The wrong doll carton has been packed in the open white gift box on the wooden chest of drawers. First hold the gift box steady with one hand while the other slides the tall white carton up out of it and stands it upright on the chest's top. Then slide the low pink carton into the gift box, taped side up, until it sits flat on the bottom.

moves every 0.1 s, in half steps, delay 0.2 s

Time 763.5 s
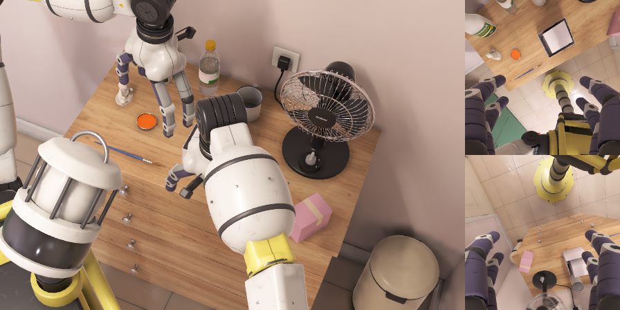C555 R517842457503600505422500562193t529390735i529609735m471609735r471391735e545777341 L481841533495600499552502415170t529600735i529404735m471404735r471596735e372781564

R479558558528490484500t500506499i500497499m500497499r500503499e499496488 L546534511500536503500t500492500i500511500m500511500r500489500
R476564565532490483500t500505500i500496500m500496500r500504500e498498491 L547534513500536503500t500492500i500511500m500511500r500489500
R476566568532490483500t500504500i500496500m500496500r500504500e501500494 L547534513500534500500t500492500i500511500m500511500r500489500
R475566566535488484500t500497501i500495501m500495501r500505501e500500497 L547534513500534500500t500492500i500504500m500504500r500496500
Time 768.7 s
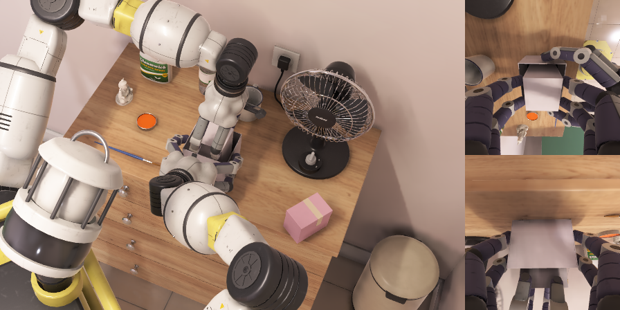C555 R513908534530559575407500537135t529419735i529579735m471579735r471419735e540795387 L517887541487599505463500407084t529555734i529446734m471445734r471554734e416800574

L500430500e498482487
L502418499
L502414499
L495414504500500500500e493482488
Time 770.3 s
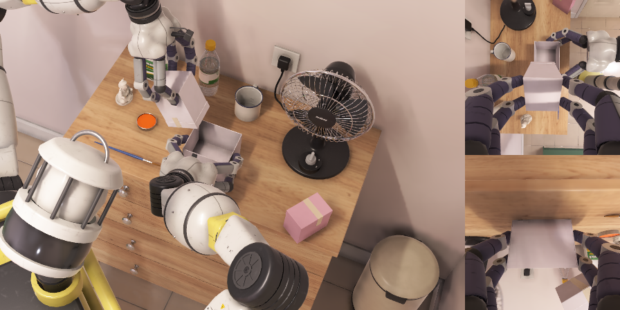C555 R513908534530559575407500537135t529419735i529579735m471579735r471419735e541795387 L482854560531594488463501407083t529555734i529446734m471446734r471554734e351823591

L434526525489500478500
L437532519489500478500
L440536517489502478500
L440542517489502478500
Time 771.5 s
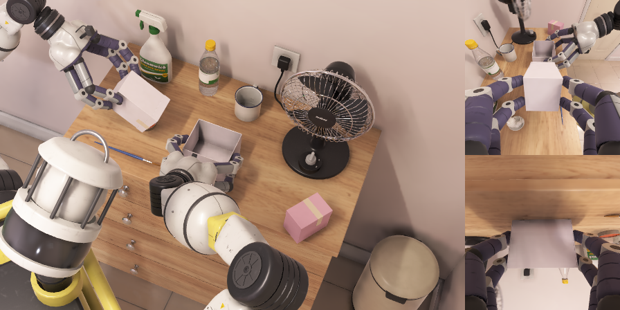C555 R513908534530559575407500537135t529419735i529579735m471579735r471419735e541795387 L445877571574560471463501407083t529555734i529446734m471446734r471554734e301909573

L439546515489500476500
L436548515488502477500
L435554516486502475500e492610399
L430558517487502472500e500606393
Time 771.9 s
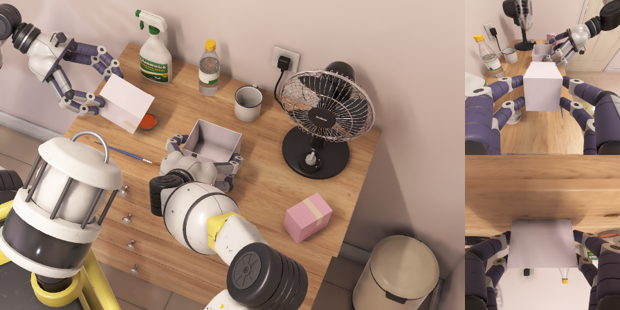C555 R513908534530559575407500537135t529419735i529579735m471579735r471420735e541795387 L432887574584542467463501407083t529555734i529446734m471446734r471555734e296936553

L429560518487500472500
L436560515489500476500
L451558511491502482500
L472548506494502489500e513538450
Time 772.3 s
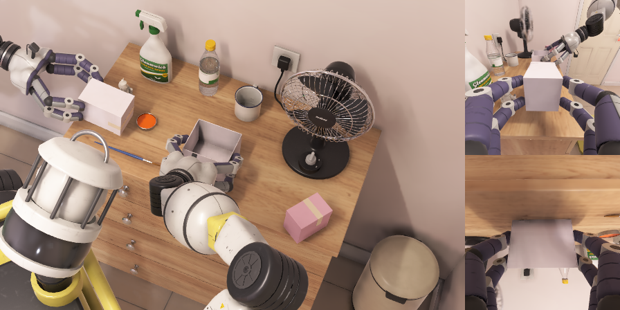C555 R513908534530559575407500537135t529419735i529579735m471579735r471419735e541795387 L417899578591520464464500407083t529555734i529446734m471446734r471555734e298959529

L490540503498502497500e503518470
L497530500498502501500
L498522501
L500514500
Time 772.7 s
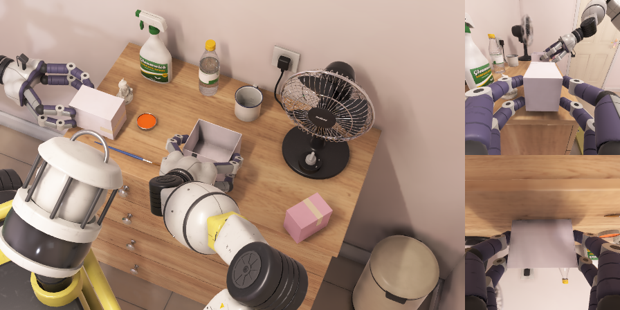C555 R513908534530559575407500537135t529419735i529579735m471579735r471419735e541795387 L413908579592514463463500407083t529555734i529446734m471446734r471554734e301966521

L500506500
L500502500
hold
hold
hold
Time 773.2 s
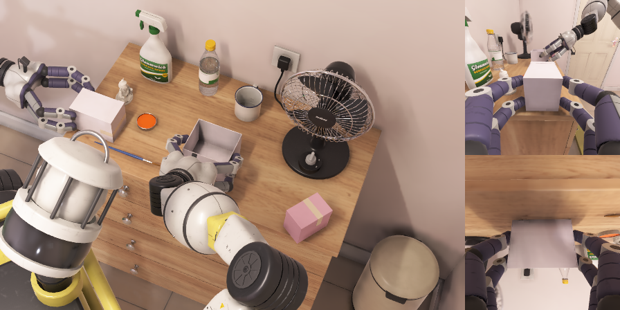C555 R513908534530559575407500537135t529419735i529579735m471579735r471419735e541795387 L413910579592514463463499407083t529555734i529446734m471446734r471555734e301966520

L502502499t500495499i500507499m500507499r500493499
Lt500499500i500501500m500501500r500499500
L500500500t500502500i500498500m500498500r500502500
Lt500504500i500496500m500496500r500504500
Lt500506500i500494500m500495500r500506500
Lt500505500i500494500m500495500
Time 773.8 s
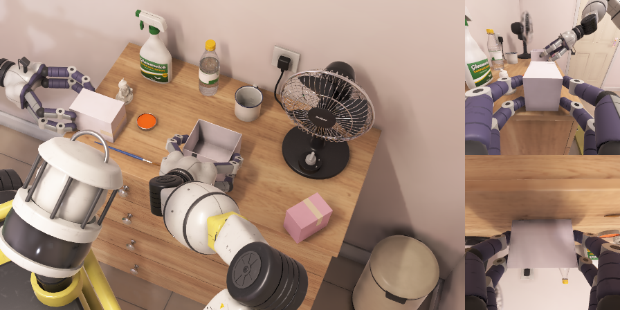C555 R513908534530559575407500537135t529419735i529579735m471579735r471419735e541795387 L413910579592514463463499407087t529557734i529444734m471443734r471556735e301966520

Lt500502500i500497500m500497500r500503500
hold
L503498500501500502500t500503500i500497500m500496500r500504500
L504498499503500508500
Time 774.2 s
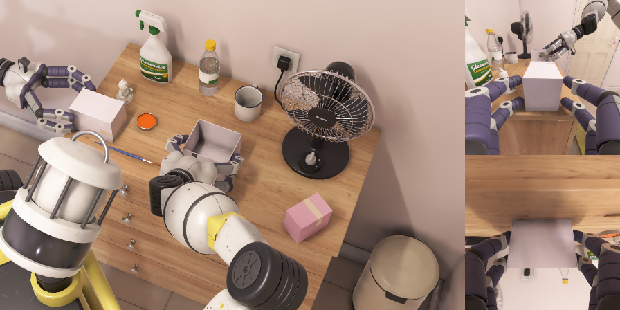C555 R513908534530559575407500537135t529419735i529579735m471579735r471419735e541795387 L413910579592514463462500407097t529562734i529438734m471439734r471561735e301966520

L508494497506500515500r500503500
L511490494510500523500
L515488494513498530500
L516488495515498534500e461424559
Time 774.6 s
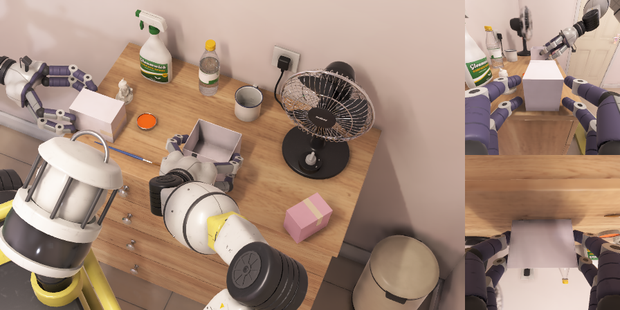C555 R513908534530559575407500537135t529419735i529579735m471579735r471419735e541795387 L415910578590525464462500407103t529564734i529436734m471435734r471564734e298960525

L518488494515500534500
L517488492512500533500
L517488492512500533500
L518488491514500532500
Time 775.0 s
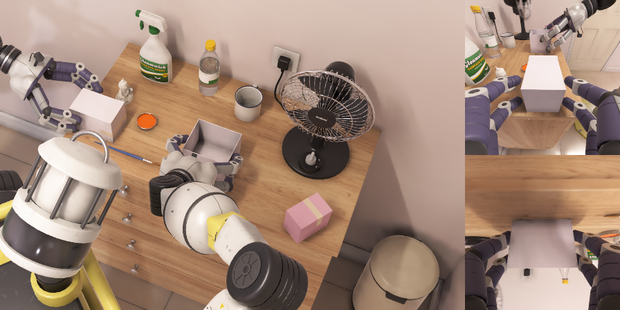C555 R513908534530559575407500537135t529419735i529579735m471579735r471419735e541795387 L418909577582548467463500407103t529564734i529436734m471435734r471564734e291944539

L520488493515500534500
L520490493515502534500
L520490493514502532500e509404573
L521490492514500532500
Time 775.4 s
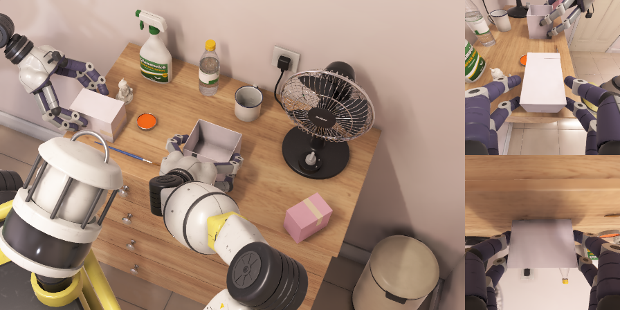C555 R513908534530559575407500537135t529419735i529579735m471579735r471419735e540795387 L421907576567570474463500407103t529564734i529436734m471435734r471564734e290925554

L521490492514500532500
L520490493512500533500
L520490493514500535500
L521490492515502534500
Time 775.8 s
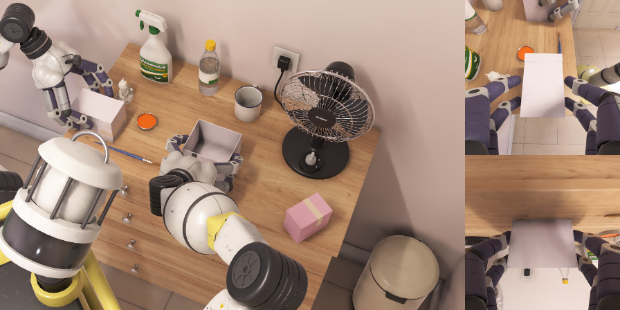C555 R513908534530559575407500537135t529419735i529579735m471579735r471419735e540795387 L424906575548586481463500407103t529564734i529436734m471435734r471564734e296905570

L521492492515502534500
L522492493512500533500
L521492492512500533500
L521492492514502535500
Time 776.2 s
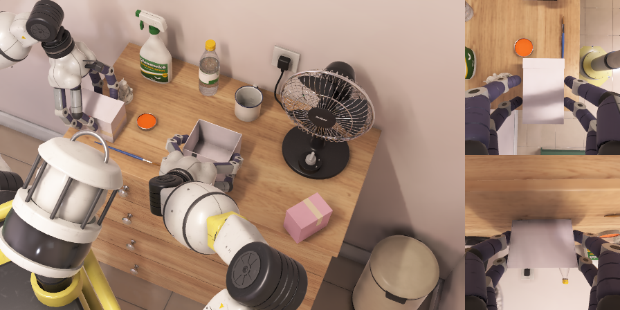C555 R513908534530559575407500537135t529419735i529579735m471579735r471419735e540795388 L428905574524597491463501407103t529564734i529436734m471435734r471564734e309884584

L521494492514502532500
L521494492513500530500
L518496494512500526500
L514496495509500518500
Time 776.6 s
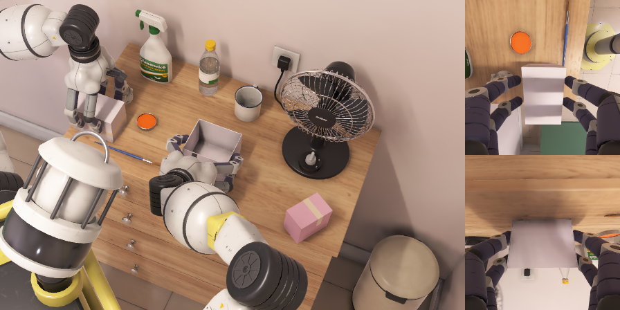C555 R513908534530559575407500537135t529419735i529579735m471579735r471419735e540795387 L431903572497600501463500407103t529564734i529436734m471435734r471564734e328864594

L506498498504500509500
hold
L500500500500502500500
hold
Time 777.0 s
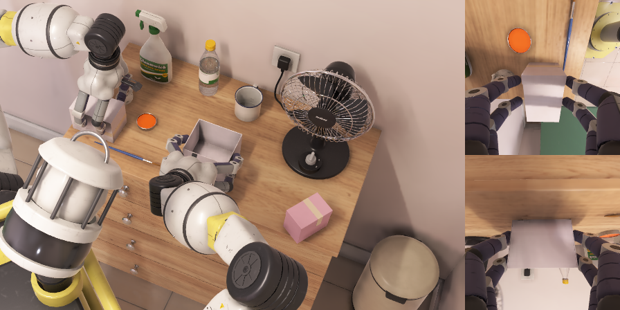C555 R513908534530559575407500537135t529419735i529579735m471579735r471419735e540795387 L433903572487599506463501407103t529564734i529436734m471435734r471564734e336857596

L500500500500500500500
Lt500488500i500512500m500512500r500488500
hold
Lt500488500i500512500m500512500r500488500
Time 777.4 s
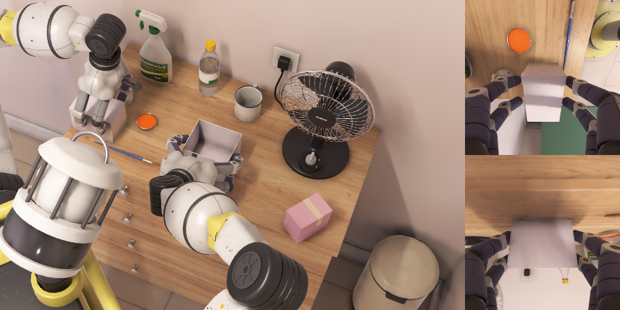C555 R513908534530559575407500537135t529419735i529579735m471579735r471419735e541795387 L433903572487599506463501407103t529564734i529436734m471435734r471564734e336857596

Lt500500499i500501500m500501500r500498500
Lt500496499i500507499m500506499r500493499
Lt500492498i500514497m500512497r500487497
L500498500t500490498i500515497m500514497r500485497
L500494500m500513498
L497486500496500495500
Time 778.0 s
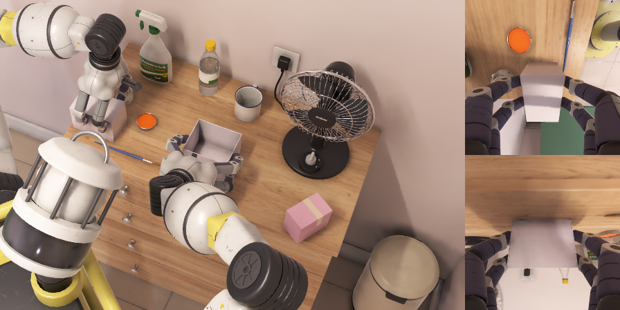C555 R513908534530559575407500537135t529419735i529579735m471579735r471419735e541795387 L433903572487599506463500407084t529555734i529445734m471446734r471555734e336857596

L494478502494500489500
L489474506494500482500t500492499
L486468508492500476500
L484468509488500471500
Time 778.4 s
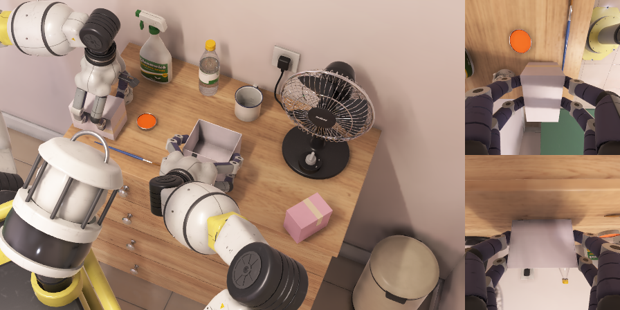C555 R513908534530559575407500537135t529419735i529579735m471579735r471419735e541795387 L432899572495600503463500407084t529555734i529445734m471446734r471555734e330861595

L483472510486500468500
L483480510486500468500
L480484510486500468500
L483486510486500468500
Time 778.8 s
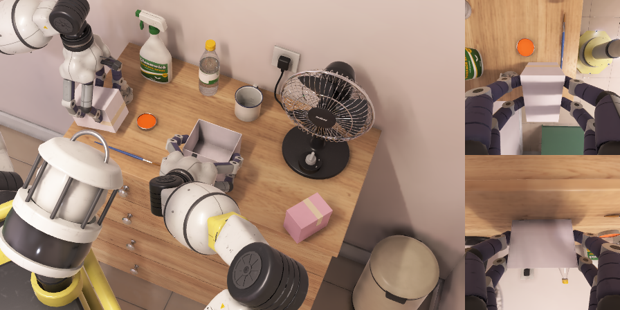C555 R513908534530559575407500537135t529419735i529579735m471579735r471419735e541795387 L429894574518598493462501407084t529555734i529445734m471446734r471555734e316876589

L483488510486498468500
L483492510486498468500
L482496509486500468500
L482498509486500468500
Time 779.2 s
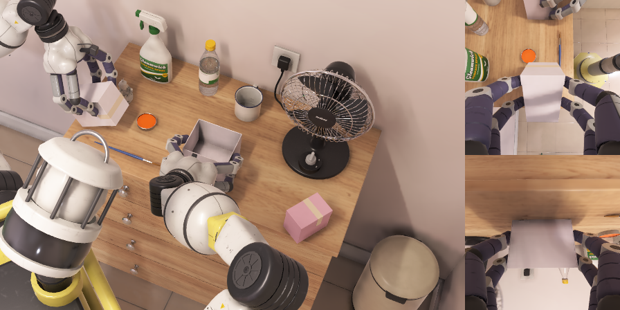C555 R513908534530559575407500537135t529419735i529579735m471579735r471419735e541795387 L427891575542589484463500407084t529555734i529445734m471446734r471555734e305895580

L484500509486500468500
L484504509486500468500
L484506509486500468500
L484510509485498466500
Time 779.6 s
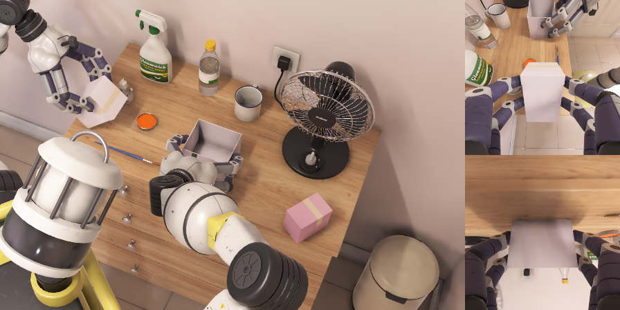C555 R513908534530559575407500537135t529419735i529579735m471579735r471420735e541795387 L424891577564573474462500407084t529555734i529445734m471446734r471555734e298915568

L486512508486500465500e489594431
L488516507488500467500
L488516507486500468500
L488520507485498466500
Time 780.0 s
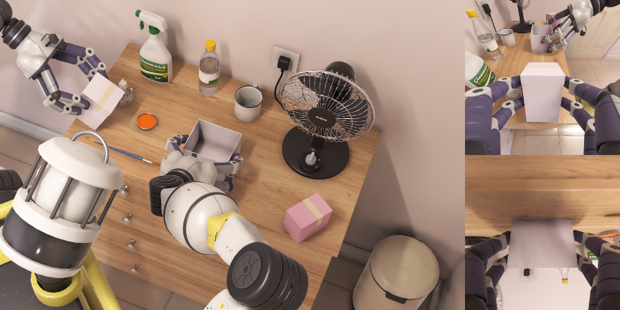C555 R512908534530559575407500537135t529419735i529579735m471579735r471419735e541795387 L422892578578554469462500407084t529555734i529445734m471446734r471555734e296934554

L488524507486500468500
L489526506486500468500
L492526506487500470500e525576434
L494526505489500476500
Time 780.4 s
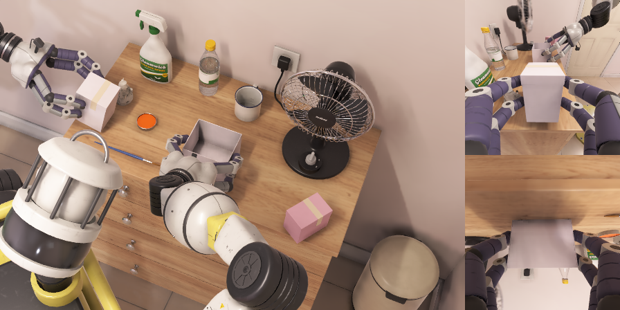C555 R513908534530559575407500537135t529419735i529579735m471579735r471419735e541795387 L420897580589527464463500407084t529555734i529445734m471446734r471555734e301954539

L496524501492500483500
L498520501496498491500
L500516500498500497500
L500510500
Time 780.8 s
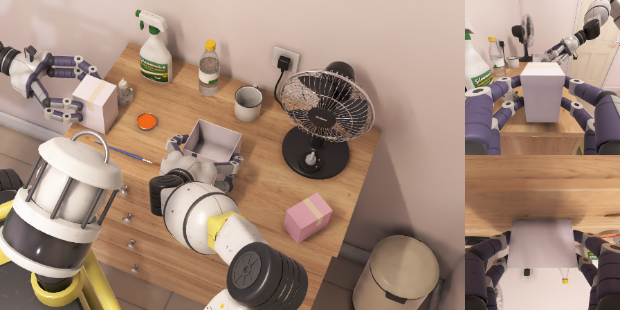C555 R513908534530559575407500537135t529419735i529579735m471579735r471419735e541795387 L419901580592515463463500407084t529555734i529445734m471446734r471555734e306965529

L500506500
hold
L500502500
hold
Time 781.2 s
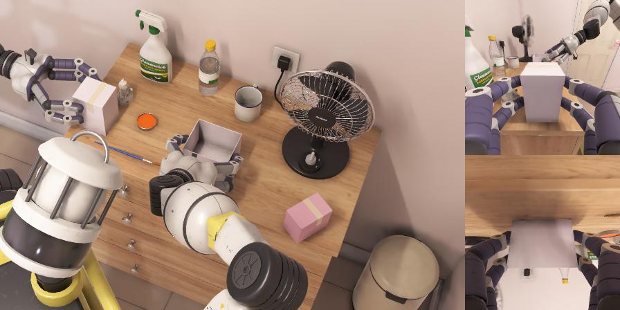C555 R513908534530559575407500537135t529419735i529579735m471579735r471419735e541795387 L419903580592514463462500407083t529555734i529446734m471446734r471555734e306966528

hold
hold
L500498500
hold
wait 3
